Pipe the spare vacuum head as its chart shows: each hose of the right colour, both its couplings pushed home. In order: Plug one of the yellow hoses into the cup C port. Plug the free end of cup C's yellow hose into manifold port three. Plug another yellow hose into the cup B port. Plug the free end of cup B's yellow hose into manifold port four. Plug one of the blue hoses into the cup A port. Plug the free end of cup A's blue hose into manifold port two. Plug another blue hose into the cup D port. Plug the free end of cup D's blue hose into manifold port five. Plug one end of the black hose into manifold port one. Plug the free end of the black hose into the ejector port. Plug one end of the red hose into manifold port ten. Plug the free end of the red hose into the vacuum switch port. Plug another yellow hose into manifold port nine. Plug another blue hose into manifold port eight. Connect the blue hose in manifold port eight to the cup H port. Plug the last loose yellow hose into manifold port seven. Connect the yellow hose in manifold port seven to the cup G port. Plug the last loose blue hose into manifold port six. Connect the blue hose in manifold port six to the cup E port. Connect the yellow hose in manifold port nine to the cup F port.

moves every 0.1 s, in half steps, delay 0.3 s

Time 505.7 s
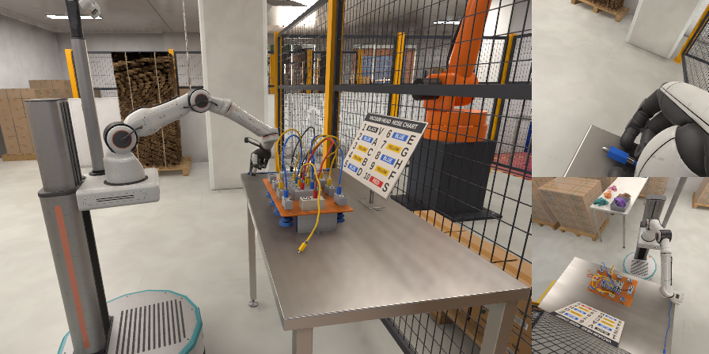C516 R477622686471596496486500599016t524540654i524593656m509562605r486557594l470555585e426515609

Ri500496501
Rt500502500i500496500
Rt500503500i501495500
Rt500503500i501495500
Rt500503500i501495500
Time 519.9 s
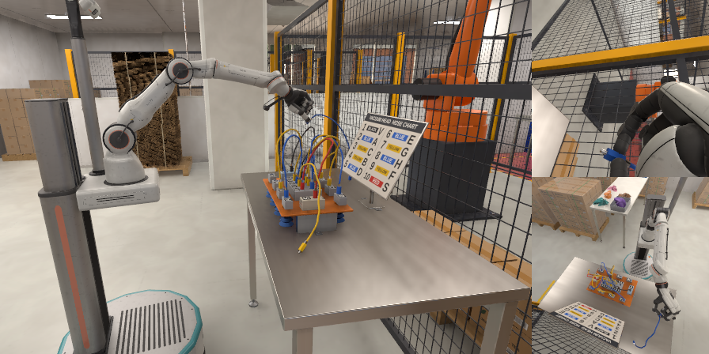C516 R552547657567574498513490599000t524552655i526579658m510564588r486561579l468560572e412483589

R440526514502500513500
R442526512502500513500
R442528512502500513500
R455520510503500511500
hold
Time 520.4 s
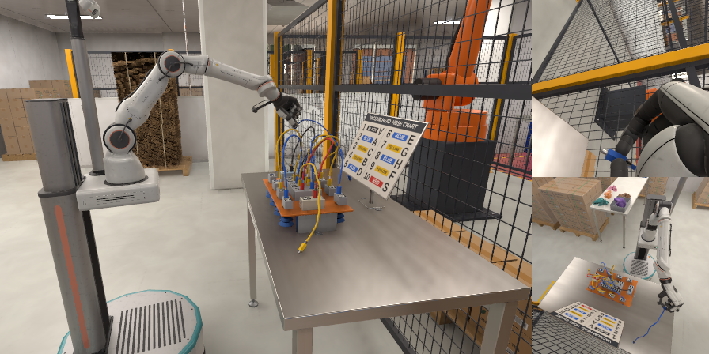C516 R536554661558581500514489598000t524552655i526579658m510564588r486561579l468560572e405477588

R496500499
Rt505520489i504482489r499501500
Rt504516491i503485491m500501498r499501498l500501499
Rt503512494i502490494
Rm500500499r500500499l501500500
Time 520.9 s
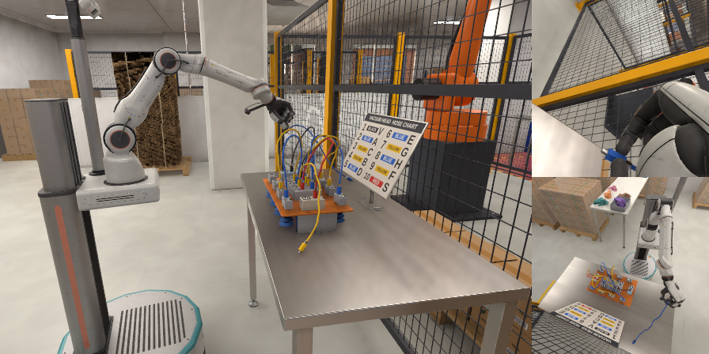C516 R529558663553584502515489598000t524552655i526579658m510564588r486561579l468560572e403476588

R497498495m500499501r500500501
hold
hold
R499498498
hold
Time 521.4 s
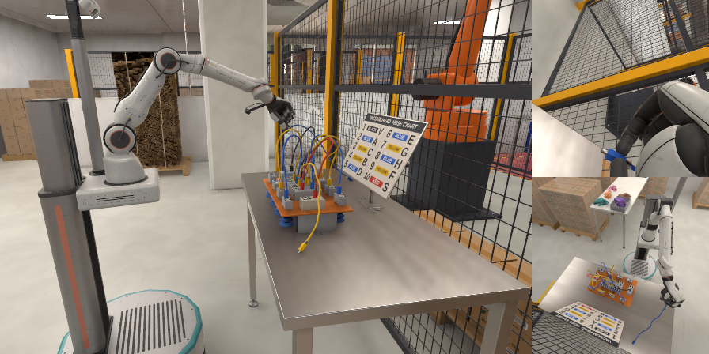C516 R528558663553585502515489598000t524551655i526579657m510565587r485562578l468560571e403476588

hold
R476512503500500506500
R455528510502500513500
R448536514504500516500
R451536511504500516500t503514492i502487493m500500501l501499501
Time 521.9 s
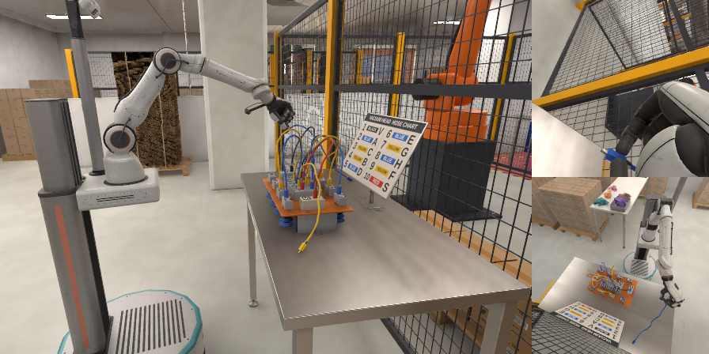C516 R528558663553585502515489598000t524551655i526579657m510564588r485562579l468560571e402475588

R454540509501500517500t503516491i503485492
R455542510503500520500t504518490i504483490
R457546511502500521500t504521488i504481488
R460548509502500521500t504520489i504482489
R462550510502500521500t503516491i503486492m500500499r500501499l500501499
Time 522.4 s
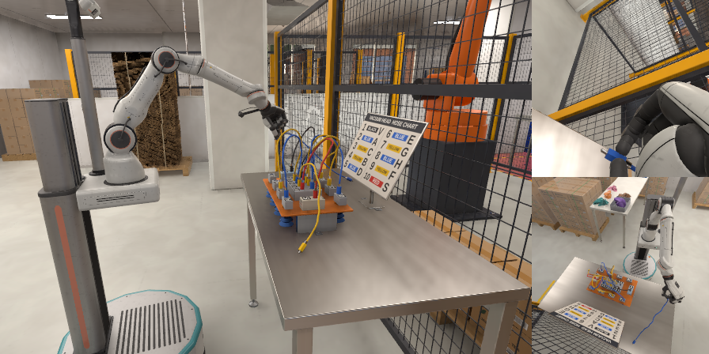C516 R515568666541591503517489598000t525551655i526579657m510564588r485562579l469559572e401475589

R464550508502500521500t503511494i502490495
R467550507500500521500r500500499
R467552507500500523500l501500500
R469554506502500523500
R471556506502502523500
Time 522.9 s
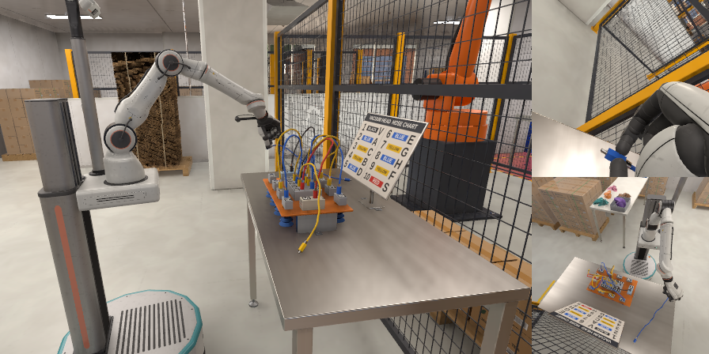C516 R503584670520598505519491598000t525551655i526579657m510564588r486562578l468560571e405479592

R474558505502502523500
R476558505501502525500
R480560503501502525500m500500501r500500501l501499501
R483560501502504523500
R487560500503506524500
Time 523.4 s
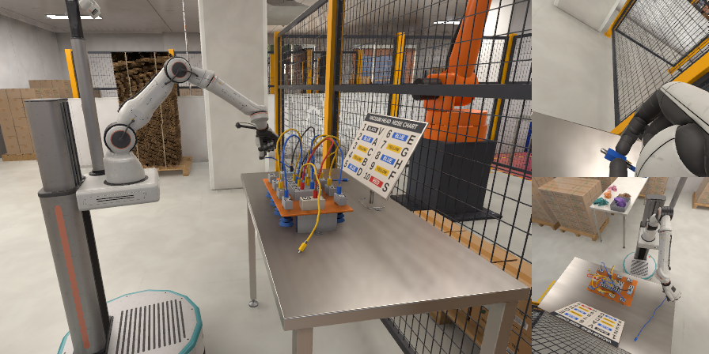C516 R494600672498600505522496598000t525551655i526579657m510564588r486562578l468560571e413487596

R492556500502504521500
R497546497500502513500t502513493i502489494
R499532498501502502500t503515492i503486492
R499522498t503517491i503484491
R498518499
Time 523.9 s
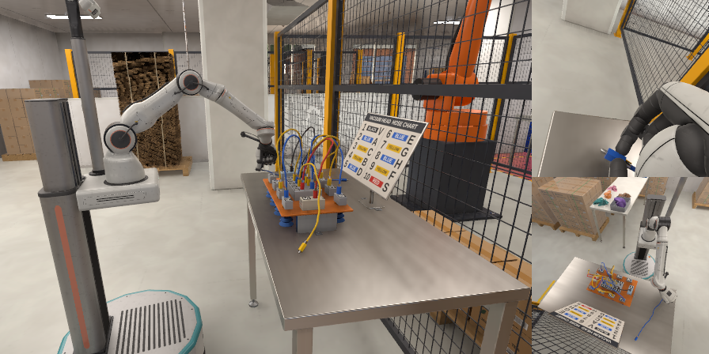C516 R489616673477597505525501597000t525551655i526579657m510564589r486562579l469559572e423499599

R498510499t502512494i501489494m500500499r499500499l500501499
Ri502490495l500501500
hold
Rm500500501
Rt502509496i502492496
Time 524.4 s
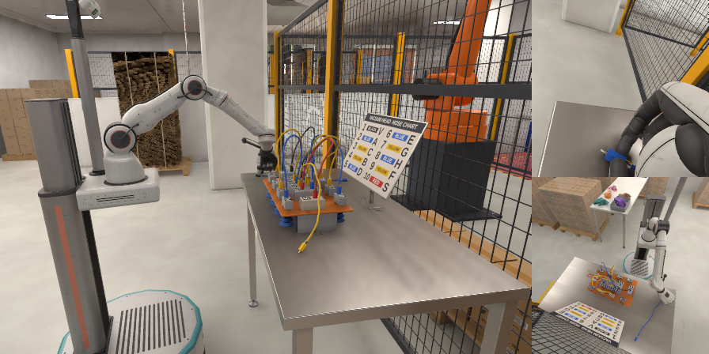C516 R489621673477597506526500597000t525551655i526579657m510564588r485561579l468560572e424501599

Rt501503499i501497499m499500500
R499498498t500499500i500501500m500500499
Rt500499500
Rt500498500i499502500
Rt500497500i499503500
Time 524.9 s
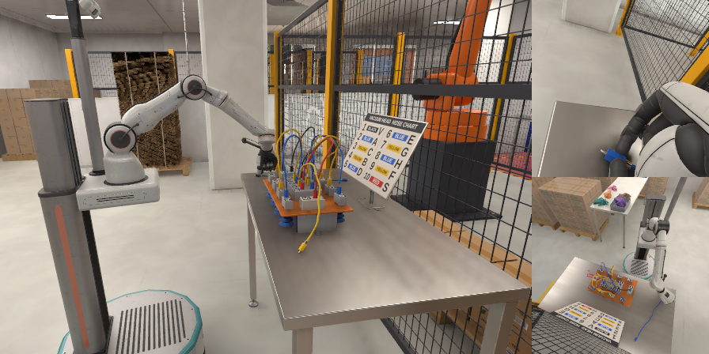C516 R489621673477597506526500597000t525551655i527579658m509564588r485561579l468560572e424501599

Rt500494500i499508500m500499503r500499502l500499502
Rt500490500i499512499m500498509l501497506
Ri499510499m500497511r501497508l501498504
Rt499496499m499498510r500498505l501499505
Rm499500508r500498509l501500505
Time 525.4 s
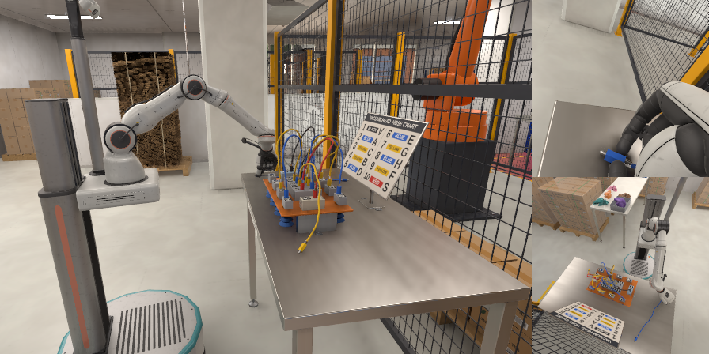C516 R489621673477597506526500597008t525546655i525585657m510563590r485561580l468559573e424501599

Rm500501506r500499507
Rr500499506
Rl500500502
hold
Rr500500501l501499502
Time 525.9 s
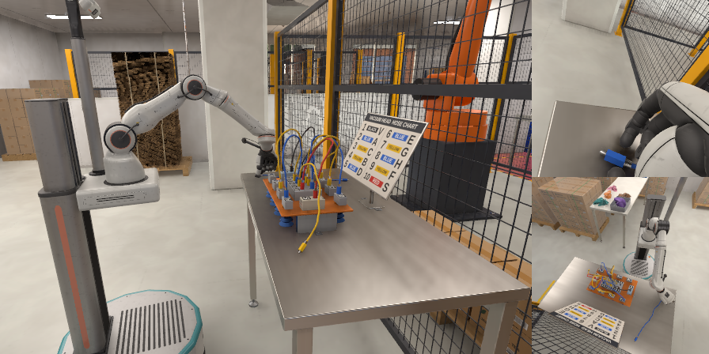C516 R489621673477597506526500597017t524540654i524593657m509561604r486557591l469557581e424501599

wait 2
R499496498l501499501
R503486497
R506474495
R507468492
R507466490
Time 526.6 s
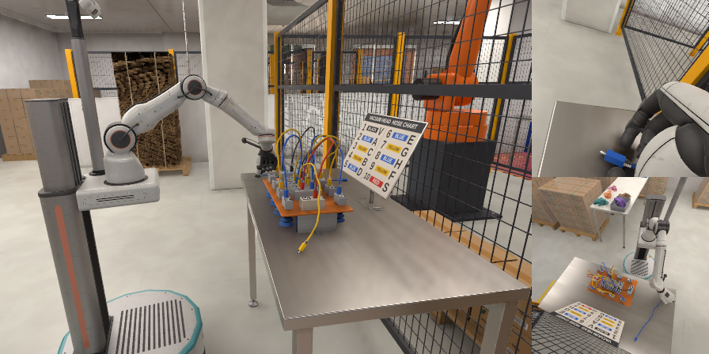C516 R490620673477597506526500597017t524540654i524593657m509562605r486557594l470556584e423501599

R510464486
R513460485
R511462482
R511464482
R508476488
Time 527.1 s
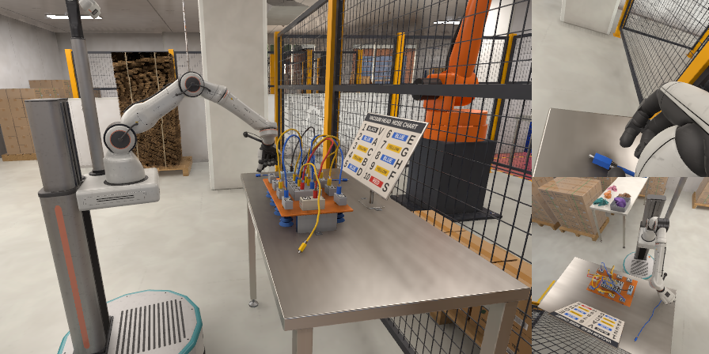C516 R492611670477597506526500597017t524540654i524593657m509562605r486557594l470556584e422497597

hold
hold
hold
hold
R501500498502500507500
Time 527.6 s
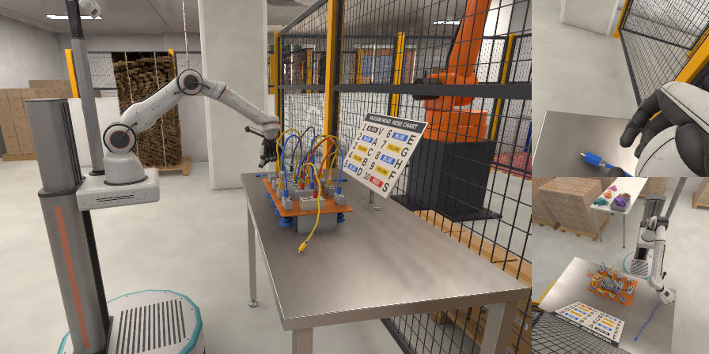C516 R494607668477597506526500597017t524540654i524593657m509562605r486557594l470556584e422496595

R503502497503500511500
hold
hold
R499496498
hold
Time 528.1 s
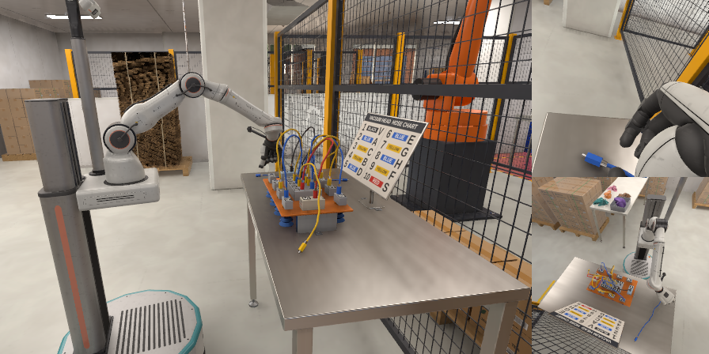C516 R495607668472596507526500597017t524540654i524593657m509562605r486557594l470556584e424499595

R498502499
R492516506500496500500
R484530512500494500500
R482542513500494500500
R480544513500496500500
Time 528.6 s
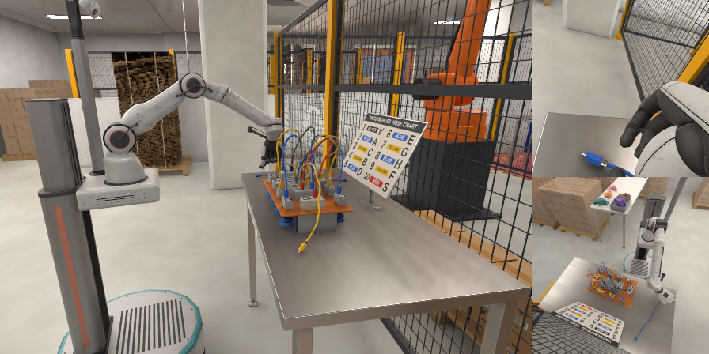C516 R494609668472596507525500597017t524540654i524593657m509562605r486557594l470556584e424500596

R480540511
R483536508502498501500
R489528503
R494520500501500498500
R496510499
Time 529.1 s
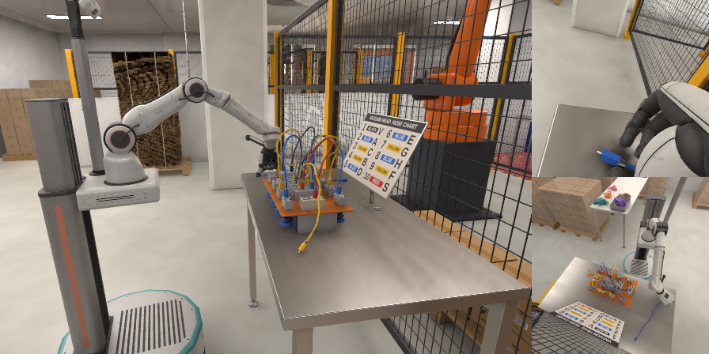C516 R490619672471596506522501598017t524540654i524593657m509562605r486557594l470556584e426504598

hold
Rt500500501
hold
Rt501502501i500498501
Rt500504501i500496501
Rt500504500i500495500
Rt500503500i501495500
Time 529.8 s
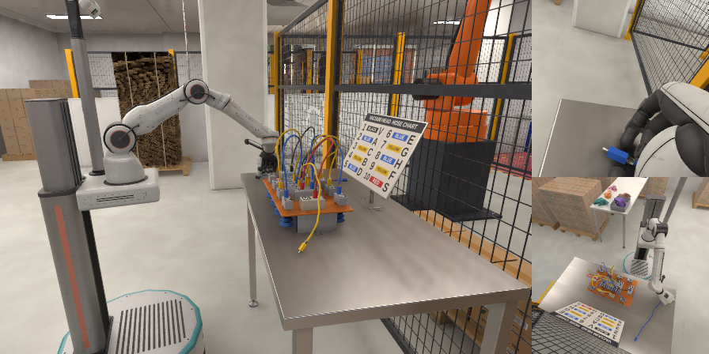C516 R489622672472596506521500598016t524540654i525593656m509562605r486557594l470556584e426505599

Rt500502500i501495500
Ri501496500
Rt500502501i500496501
Rt500503501i500496501
Rt499503501i500496501
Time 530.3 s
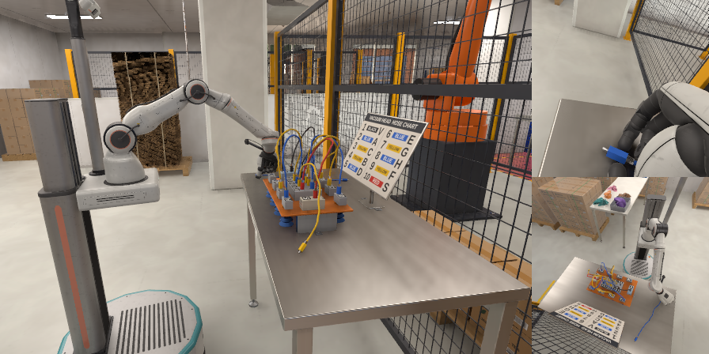C516 R489623672472596506521500598007t525545654i526585656m509562605r486557594l470556584e426505599

Rt499504500i500498500
Rt500501499i500498499r500500499
Rt500503498i500496497m500500497r500501496l500500497
Rt500504498i501494497m500499495r500500496l501500496
Rr500500496l501501496
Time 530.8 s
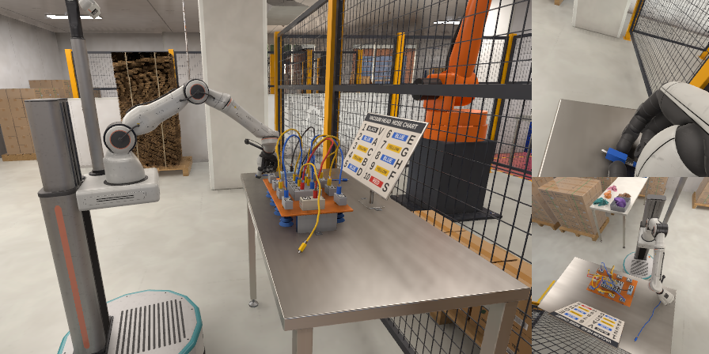C516 R489622672472596506521500598003t525548655i526582657m509562605r486557594l470556584e426505599

Rt501505499m500500495r500500496l501501496
Ri501495498m500500495r500500496
Rr500501496l500501497
R496500499t500507498i501493497m500500496r500501496l500501497
R496496499t502515494i503486493m500501497l500501497
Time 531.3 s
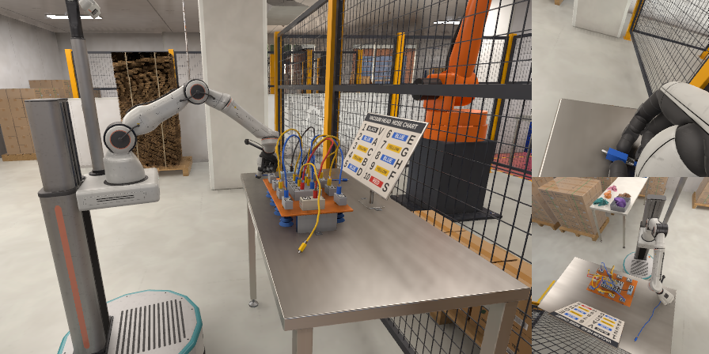C516 R489623672472596506521500598002t525548654i526581656m510562597r486557587l470557578e426505599

R497490497t503522490i504479488m500501497r500501497l500501498
R499484498t503520490i504481489m500501497r499501497l500501498
R499478498t503517493i502485492m500501496r499501497l500501497
R497472497503498497500t503513495i502489495m500501496r500501497l500501497
R493464496505496491500t503511496i502491496m500501497r500502498l500501498
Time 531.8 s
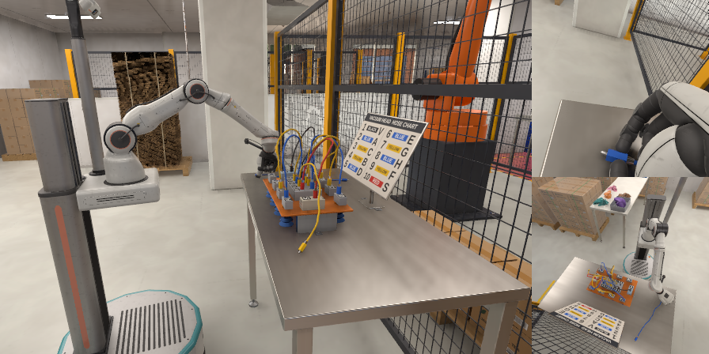C516 R489621672472596506521500598000t524549654i526579655m510562592r486559582l469558574e426504599

R485444496507496483500
R475424493511494476500t503512494i501490495m500501500r499502499
R461406491513490468500t503515493i501488494l501500501
R450398487514488467500t504518491i503485492r500501500
R439394487514488467500t504521489i503483490
